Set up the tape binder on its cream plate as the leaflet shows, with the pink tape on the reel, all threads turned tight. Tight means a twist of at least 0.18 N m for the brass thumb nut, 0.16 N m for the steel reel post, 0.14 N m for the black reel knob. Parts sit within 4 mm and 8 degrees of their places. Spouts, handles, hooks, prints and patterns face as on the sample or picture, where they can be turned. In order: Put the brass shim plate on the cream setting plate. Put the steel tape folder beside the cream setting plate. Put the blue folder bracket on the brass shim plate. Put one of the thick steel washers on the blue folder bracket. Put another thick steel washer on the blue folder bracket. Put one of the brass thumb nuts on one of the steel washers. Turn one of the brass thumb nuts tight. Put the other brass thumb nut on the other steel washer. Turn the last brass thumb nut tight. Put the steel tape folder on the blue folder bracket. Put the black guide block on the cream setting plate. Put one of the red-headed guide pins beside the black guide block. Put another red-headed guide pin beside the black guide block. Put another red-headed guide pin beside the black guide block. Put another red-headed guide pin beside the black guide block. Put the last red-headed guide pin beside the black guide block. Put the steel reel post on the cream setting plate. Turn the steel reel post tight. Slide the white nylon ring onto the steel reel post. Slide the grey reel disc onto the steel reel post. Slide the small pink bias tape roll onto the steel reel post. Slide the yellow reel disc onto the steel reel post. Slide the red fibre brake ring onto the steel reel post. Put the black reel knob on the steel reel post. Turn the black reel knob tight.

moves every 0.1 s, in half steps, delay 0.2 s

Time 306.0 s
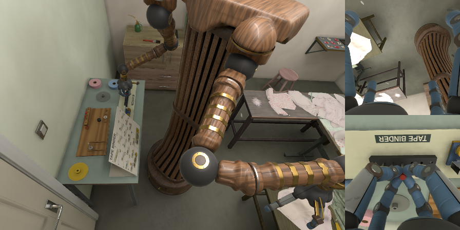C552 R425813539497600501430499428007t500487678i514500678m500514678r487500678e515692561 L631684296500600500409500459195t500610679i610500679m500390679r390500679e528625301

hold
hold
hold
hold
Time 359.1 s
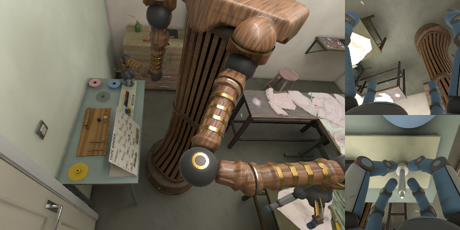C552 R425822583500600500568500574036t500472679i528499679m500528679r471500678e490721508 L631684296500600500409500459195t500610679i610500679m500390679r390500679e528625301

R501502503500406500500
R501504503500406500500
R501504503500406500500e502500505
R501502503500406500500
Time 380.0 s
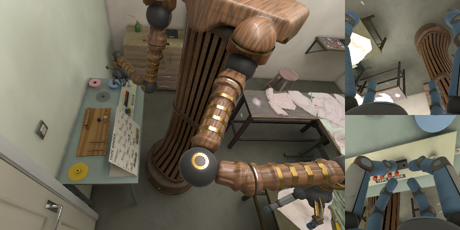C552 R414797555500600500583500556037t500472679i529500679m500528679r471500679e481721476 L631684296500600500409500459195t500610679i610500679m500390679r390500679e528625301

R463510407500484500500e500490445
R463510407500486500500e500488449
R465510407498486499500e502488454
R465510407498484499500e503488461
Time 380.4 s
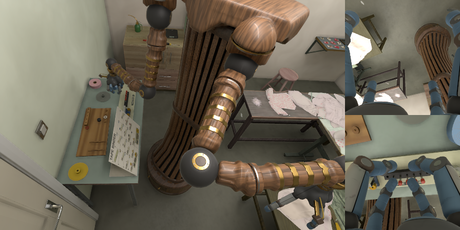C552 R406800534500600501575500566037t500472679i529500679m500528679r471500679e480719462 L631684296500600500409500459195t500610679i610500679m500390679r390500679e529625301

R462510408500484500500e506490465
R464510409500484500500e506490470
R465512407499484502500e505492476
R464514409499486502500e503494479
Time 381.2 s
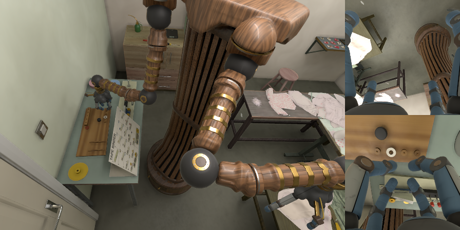C552 R390805492500600500558499582037t500472679i529500679m500528679r471500679e482715448 L631684296500600500409500459195t500610679i610500679m500390679r390500679e529625301

R495516491497492501500
hold
hold
hold
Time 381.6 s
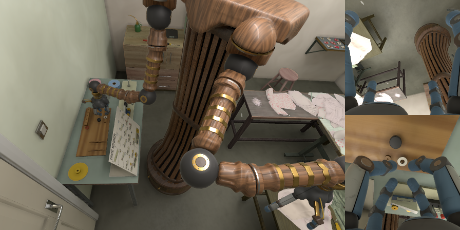C552 R387810485500600500550500587037t500472679i529500679m500528679r471500679e481715449 L631684296500600500409500459195t500610679i610500679m500390679r390500679e529625301

hold
hold
R500502504
R499502506
hold
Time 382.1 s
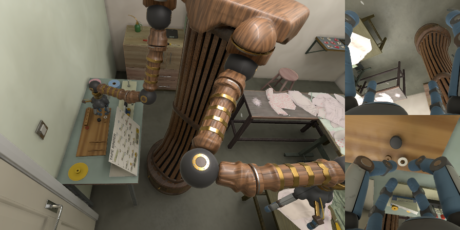C552 R387810485500600500550500587037t500472679i529500679m500528679r471500679e482715449 L631684296500600500409500459195t500610679i610500679m500390679r390500679e529625301

hold
hold
R504518502
R508538502
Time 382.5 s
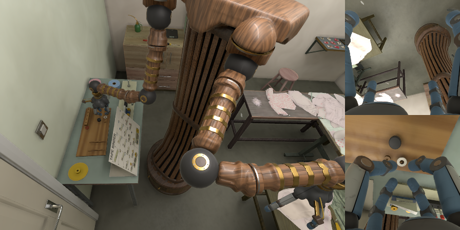C552 R387810486500600500550500587037t500472679i529500679m500528679r471500679e481715449 L631684296500600500409500459195t500610679i610500679m500390679r390500679e529625301

R507552503e499506520
R505558504
R503552504
R502540501
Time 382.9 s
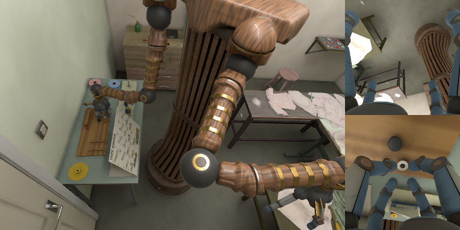C552 R388819486500600500550500587037t500472679i529500679m500528679r471500679e481716451 L631684296500600500409500459195t500610679i610500679m500390679r390500679e529625301

R501526503
R499516502
R501506503
hold
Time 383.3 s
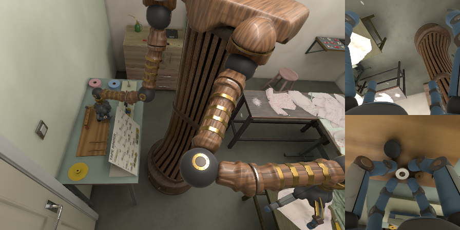C552 R388827486500600500550500587037t500472679i529500679m500528679r471500679e479717455 L631684296500600500409500459195t500610679i610500679m500390679r390500679e529624301

Rt500504500i496500500m500496500r504500500
hold
Rt500504500i496500500m500496500r504500500
Rt500504500i496500500m500496500r505500500
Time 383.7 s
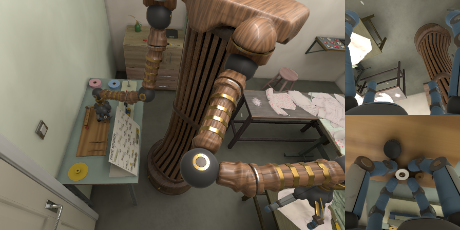C552 R389828486500600500550500587034t500473679i528500679m500527679r473500679e479717455 L631684296500600500409500459195t500610679i610500679m500390679r390500679e529625301

Rt500504500i496500500m500496500
Rt500504500i496500500m500496500r504500500
Rt500504500i495500500m500495500r505500500
Rt500499500i495500500m500501500r505500500
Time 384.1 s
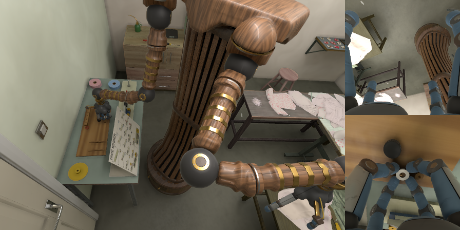C552 R389828486500600500550500587025t500478679i523500679m500522679r478500679e479717455 L631684296500600500409500459195t500610679i610500679m500390679r390500679e529625301

Rt500502498i497500498m500496498r503500498
R501504503500500500500t500505497i494500496m500493496r506500496
hold
hold
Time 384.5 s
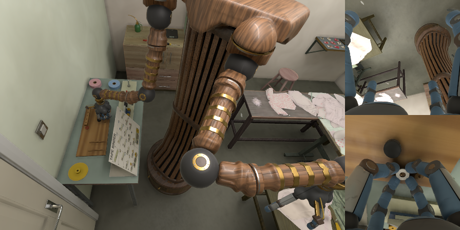C552 R389827486500600500550500587024t500478679i521500680m500522679r479500680e479717455 L631684296500600500409500459195t500610679i610500679m500390679r390500679e529625301

hold
R501484503500498500500
R502464505500494500500
R506446516500482500500
R511438532500472500500
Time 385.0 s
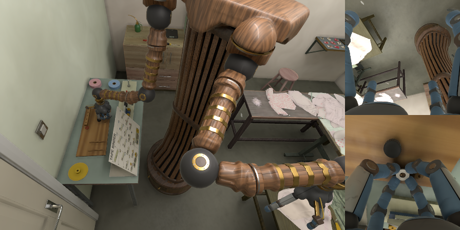C552 R389826486500600500549500587022t500480678i521500678m500521678r479500678e480717454 L631684296500600500409500459195t500610679i610500679m500390679r390500679e529625301

R521442557500466500500e525510526
R531450579498464499500e523512535
R532462594499464497500e515512538
R535474597501464498500e510510538
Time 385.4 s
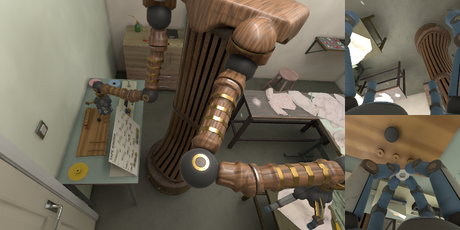C552 R391814492499600501532500595022t500480678i521500678m500521678r479500678e485718455 L631684296500600500409500459195t500610679i610500679m500390679r390500679e529624301

R536482600501464498500e508510539
R534484599498464499500
R534486599498466499500e489506528
R537490598501466498500e479502516
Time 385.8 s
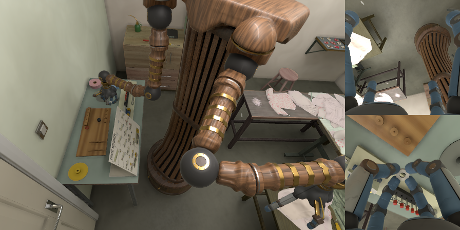C552 R399807513499600501504500600022t500480678i521500678m500521678r479500678e488720462 L631684296500600500409500459195t500610679i610500679m500390679r390500679e529624301

R536490600501464498500e478502523
R536488600501464498500e477504529
R536490600501466498500e485504540
R535490597500466500500e493506550
